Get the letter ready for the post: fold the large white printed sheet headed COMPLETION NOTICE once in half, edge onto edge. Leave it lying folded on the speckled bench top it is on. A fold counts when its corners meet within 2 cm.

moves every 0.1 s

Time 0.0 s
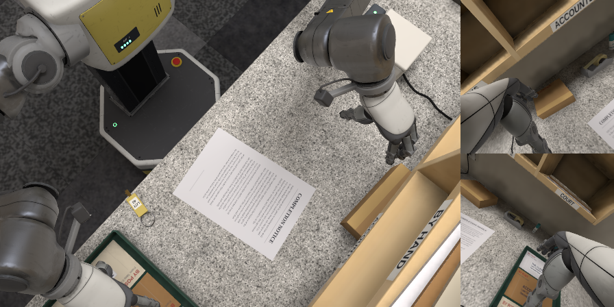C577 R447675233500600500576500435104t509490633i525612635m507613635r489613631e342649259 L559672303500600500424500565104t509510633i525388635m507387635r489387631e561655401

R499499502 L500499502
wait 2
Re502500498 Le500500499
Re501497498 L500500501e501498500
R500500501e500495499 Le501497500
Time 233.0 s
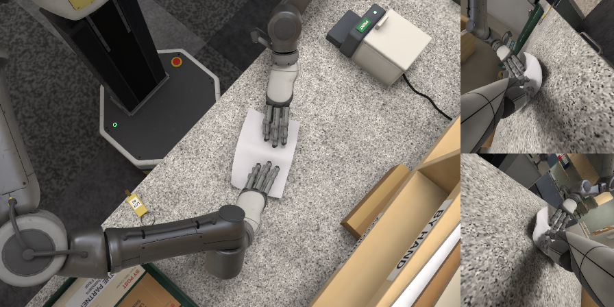C577 R510737273533594498521494598039t530605601i529655604m504666610r481656605e417644251 L529736341534593486531503595039t530395601i529345604m504334610r481344606e561640430

R499499501500500494500 L499498500496500495500
R500499501501500489500 L499497500492500491500
R499500501504500492500 L499498500492500495500e495515511
R499500502507500498500 L499500500493500501500
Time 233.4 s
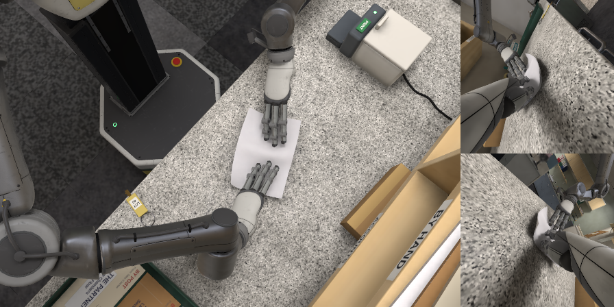C577 R510737273542591501520490597039t530605601i529655605m504666610r481656605e412647252 L529735340541589479531508595039t530395601i529345604m504334610r481344606e560644433

R500500502509500501500 L500502499493500505500
R500500503509500501500 L500501500493501506500
R500499503508499501500 L499499500494501505500
R499498503507499501500 L499498500495501504500e495507511
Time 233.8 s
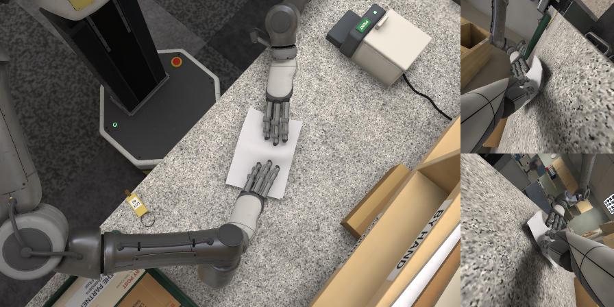C577 R510737274541590512520478595039t530605601i529655605m504666610r481656605e413652254 L528736339534589470531519593039t530395601i529345604m504334610r481344606e557649441

L499499500497500502500
hold
L499499500
hold
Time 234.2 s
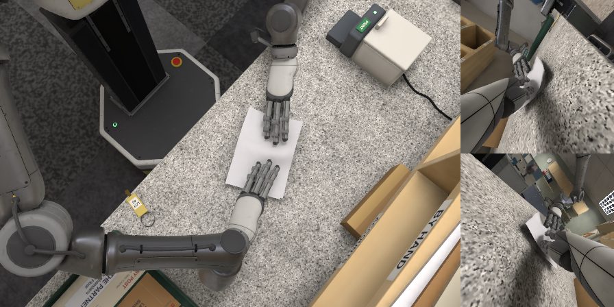C577 R510737275540590516520475595039t530605601i529655605m504666610r481656605e414653255 L528736339532589468531522593039t530395601i529345604m504334610r481344606e557650442

hold
hold
R499495501 L499496501
R499492501 L499492500
R499490500 L499490500
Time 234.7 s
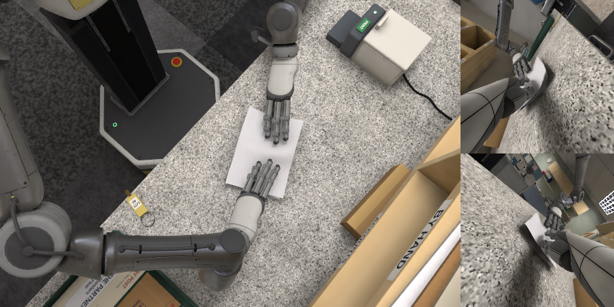C577 R510735275540590515520475595039t530605601i529655605m504666610r481656605e414652254 L528734339533589468531522592039t530395601i529345604m504334610r481344606e557649442

R499490500 L499490500
R499489500 L499490501
R499489501e502492497 L499489501
R499488500 L500488502
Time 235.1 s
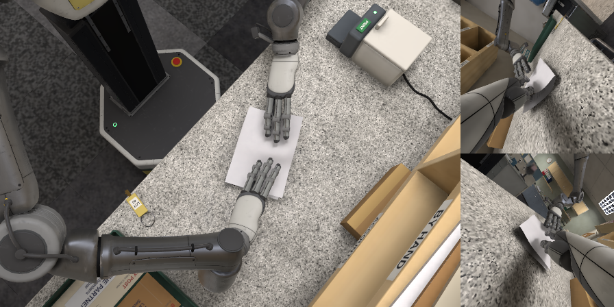C577 R510731275540590515520475595039t530605601i529655605m504666610r481656605e413649253 L528730339532589468531522593039t530395601i529345604m504334610r481344606e558646443

R499487498 L501487503
R500486496 L502487504
R500486494 L503486506
R500486490 L505486510e503486508
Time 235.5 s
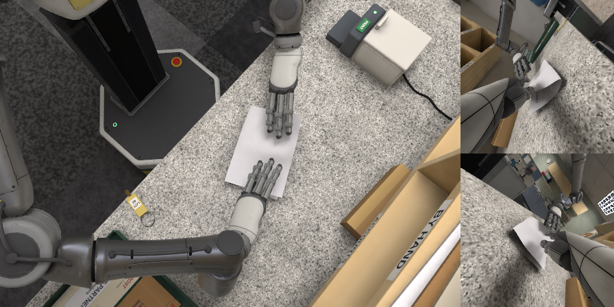C577 R511726273540590515520475595039t530605601i529655605m504666610r481656605e412646251 L529725341532589468531522593039t530395601i529345604m504334610r481344606e559641445

R499485485 L507485514e503483513
R499485479 L511485519e501482520
R499486477 L512486521
R500490484 L508491514
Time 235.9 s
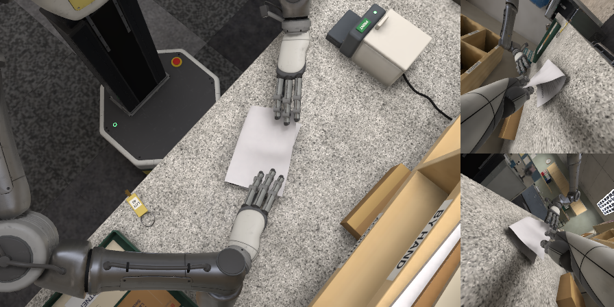C577 R511720264540590515520475595039t530605601i529655605m504666610r481656605e412643250 L534719348533589468531522592039t530395601i529345604m504334610r481344606e560634453

L503497506
hold
hold
hold
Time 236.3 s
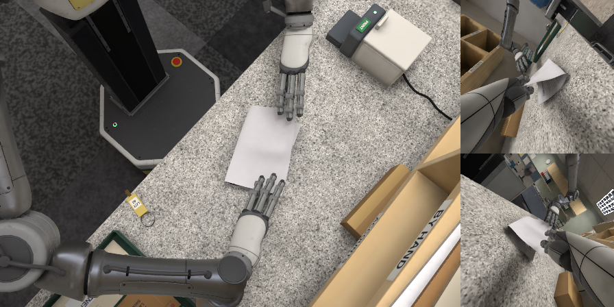C577 R511719263540590515520475595039t530605601i529655605m504666610r481656605e412643250 L535718349532589468531522593039t530395601i529345604m504334610r481344606e559633455

hold
R493500488497501503500 L501493499501501499500
R487502476494502505500e501490497 L504488498503502498500
R487503473493503505500e502489497 L506486496504502497500
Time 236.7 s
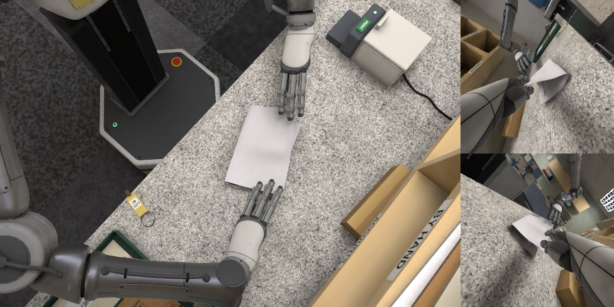C577 R508720258537592511522480595039t530605601i529655605m504666610r481656605e412641249 L536716349533589469532520592039t530395601i529345604m504334610r481344606e560630453

R490506477493503505500 L506487494504502496500
R493513483492502506500 L507488493503502496500
R497519488492501506500 L507489492503501497500
R500521494492500505500 L508490490503501496500
